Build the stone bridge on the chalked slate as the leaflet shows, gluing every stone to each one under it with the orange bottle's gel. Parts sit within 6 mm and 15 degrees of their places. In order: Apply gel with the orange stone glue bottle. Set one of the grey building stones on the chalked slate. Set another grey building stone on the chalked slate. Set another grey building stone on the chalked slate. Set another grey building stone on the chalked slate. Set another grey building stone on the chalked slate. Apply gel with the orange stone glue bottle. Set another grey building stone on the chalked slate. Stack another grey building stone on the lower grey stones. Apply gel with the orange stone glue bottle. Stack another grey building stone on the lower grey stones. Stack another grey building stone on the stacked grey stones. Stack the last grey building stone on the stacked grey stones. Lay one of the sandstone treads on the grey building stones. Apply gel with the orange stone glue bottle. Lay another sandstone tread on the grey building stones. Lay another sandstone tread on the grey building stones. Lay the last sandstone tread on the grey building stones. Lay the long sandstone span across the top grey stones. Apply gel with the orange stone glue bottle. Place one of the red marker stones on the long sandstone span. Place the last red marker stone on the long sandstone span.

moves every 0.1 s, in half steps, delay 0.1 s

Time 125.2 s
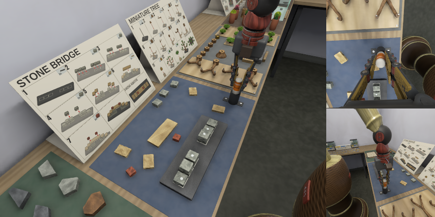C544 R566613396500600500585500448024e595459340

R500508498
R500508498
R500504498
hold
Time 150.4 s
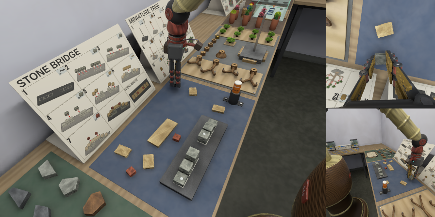C544 R511625419500600500479500402029e564489354

R526476397500450498500
R526478397498450498500
R528480397498450498500
R528478397498448500500
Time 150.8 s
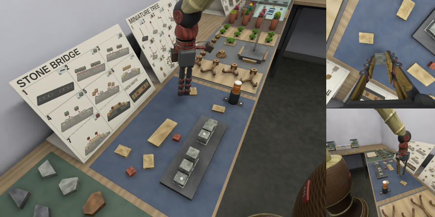C544 R517619396500600501519501402029e568472340

R528478395498448500500
R526478395498448498500
R528480397498450498500
R526482399498450500500
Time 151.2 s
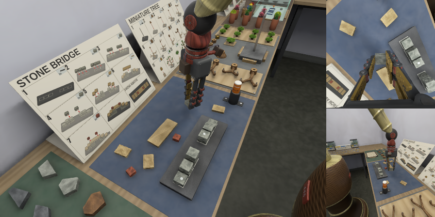C544 R522615374500600501554501416029e572462328

R528484399498450500500
R525486405498452500500
R522492423500462500500
R515498448498474500500
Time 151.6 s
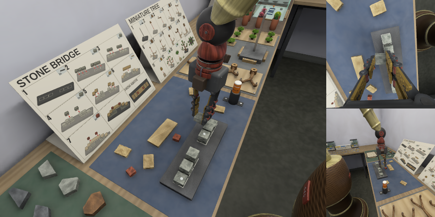C544 R527613356500600501578501437029e575457319

R509500473498484500500
R504500490
hold
hold
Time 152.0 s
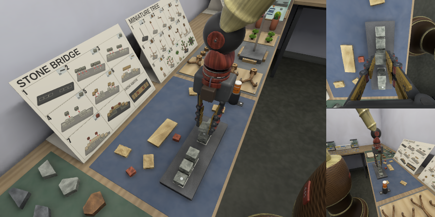C544 R528613348500600500586500448029e576455315

hold
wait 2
R504498503
hold
hold
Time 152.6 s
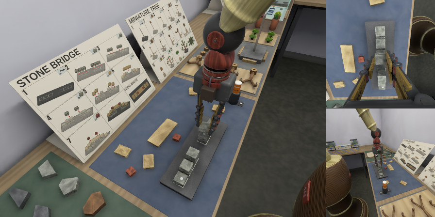C544 R529613349500600500585500448029e576455316

hold
R504510499
R504522499
R504526499
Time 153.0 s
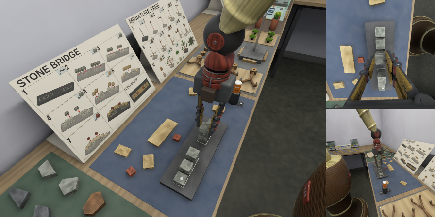C544 R529615349500600500585500448029e575456316

R502520500
R502512500
R502508500
hold
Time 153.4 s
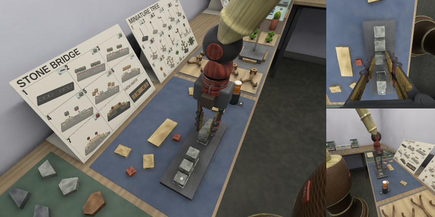C544 R529619349500600500585500448029e573459318

hold
R502498500
hold
hold
hold
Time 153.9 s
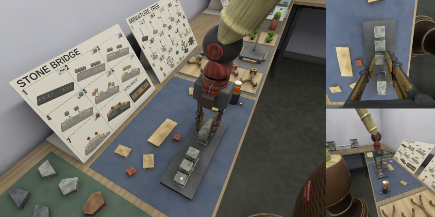C544 R529619349500600500585500448029e573459318

R502496500
hold
hold
hold
R502498500500500500530
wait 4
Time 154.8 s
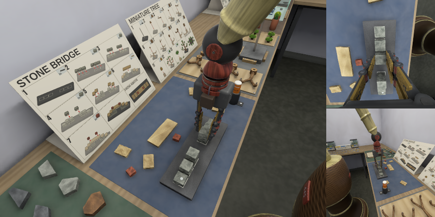C544 R529619349500600500585500448035e573459318

hold
hold
hold
R502492498
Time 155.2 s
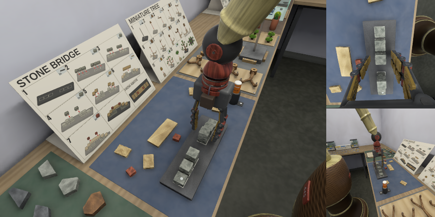C544 R529619349500600500585500448059e573459318

R502480500
R496466497500506500500
R474456487500524500500
R445458476500540500500
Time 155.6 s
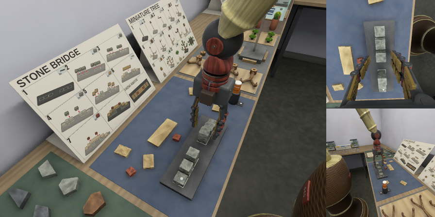C544 R528615348500600500584500445059e574457316

R423474466500548500500
R409494462498550500500
R407504461498550502500
R409510462498550502500
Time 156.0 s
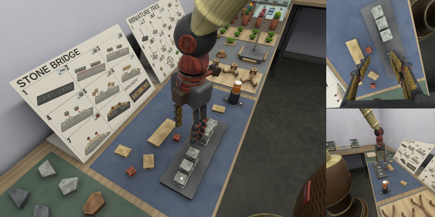C544 R509611341501600500556500417059e566459311

R415522465500552502500
R423538466500550502500
R430548470500548502500
R439546475499542504500
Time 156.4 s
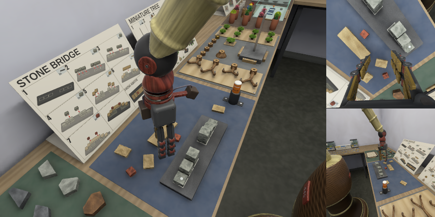C544 R491619333501600501523500403059e553468309

R458536483499532504500
R477522490500520502500
R492508497500510502500
hold
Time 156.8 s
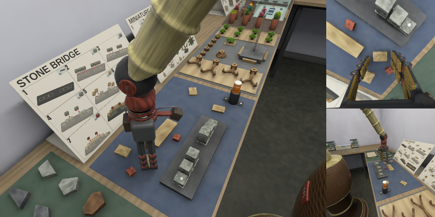C544 R485625331501600501507501400059e548473308

hold
hold
R502502502
R502514502
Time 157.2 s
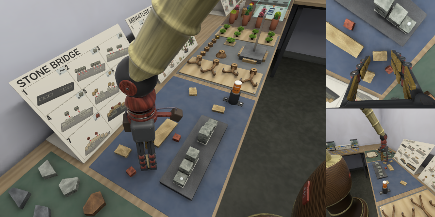C544 R485625331500600501506501400059e548473308

R502528502
R502528500
R502518500
hold
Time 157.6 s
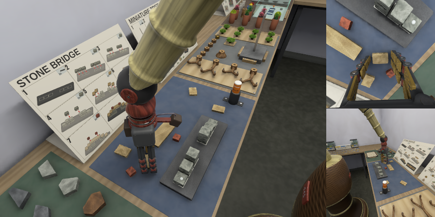C544 R484631331500600500506500400059e545477309

R504498501
hold
hold
R502498500498500500480
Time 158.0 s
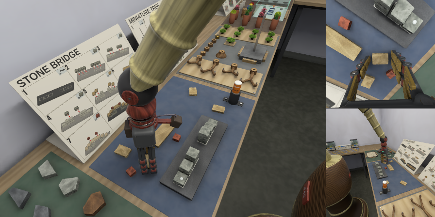C544 R485631331500600500506500400059e545477309

hold
hold
hold
hold
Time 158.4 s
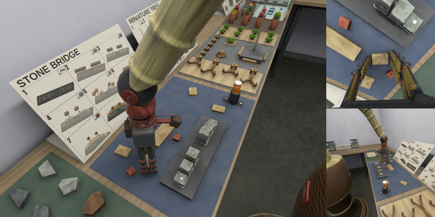C544 R485631331500600500507500400054e545478309

hold
hold
hold
R502494500500500500493
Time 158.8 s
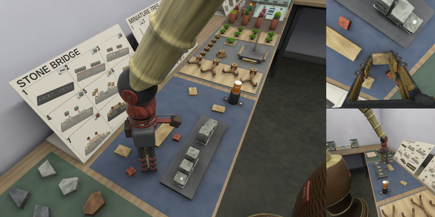C544 R485631331500600500506500400045e545478309

R502478500500498500504
R504460499500494502500
R518446491500476502500
R534442482500454500500
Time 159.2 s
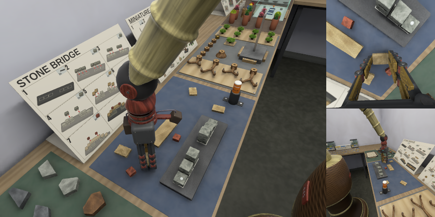C544 R486625330499600500514500401045e549472308

R544446471502442498500
R551454466500442498500
R555466463500442498500
R558474461500442500500
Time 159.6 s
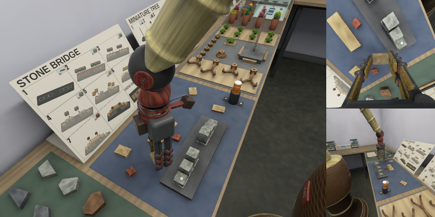C544 R495615323500600500553500415045e557463303

R560482460500442500500
R559486462500444498500
R548492470500454498500
R532498479498468498500
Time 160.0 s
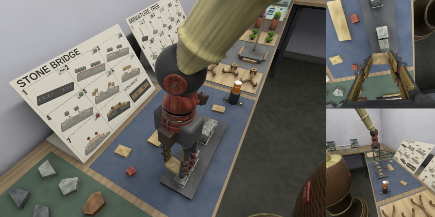C544 R506613316500600501580501439045e563458299

R516500491498484500500
hold
R502498500500500500500
hold
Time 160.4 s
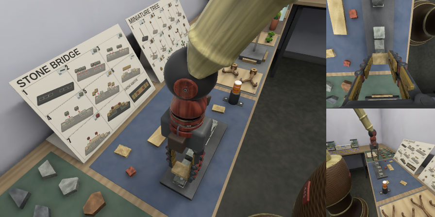C544 R508613314500600500585500448045e565457298

hold
R502512500
R500526502
R500534502
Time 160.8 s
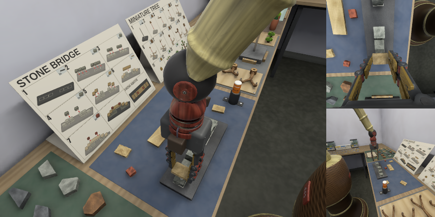C544 R508615314500600500585500448045e564457298

R500528502
R504524501
R504518501
R502512500
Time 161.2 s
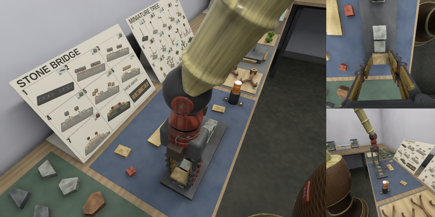C544 R508622314500600500585500448045e560462300

R502508500
hold
hold
hold
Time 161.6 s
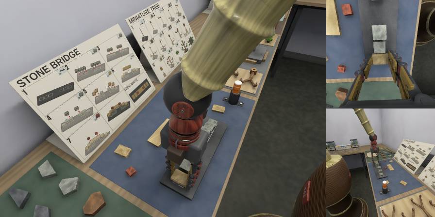C544 R508624314500600500585500448045e559463300

R502498500
R502500500
hold
hold
R502496500
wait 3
R502498500500500500512
hold
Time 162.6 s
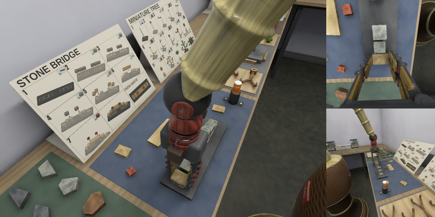C544 R508624314500600500585500448045e559463300

hold
hold
hold
R504496501
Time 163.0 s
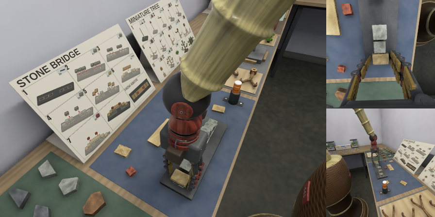C544 R508624314500600500585500448057e558464300

R504488501
R504468501
R510450512
R530438540
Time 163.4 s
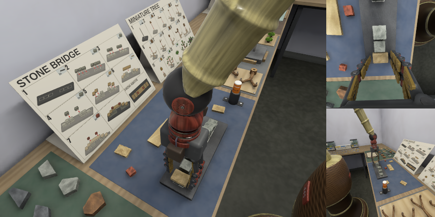C544 R508620314500600500585500448057e560462299

R549440565
R561452584
R567468593
R569474595
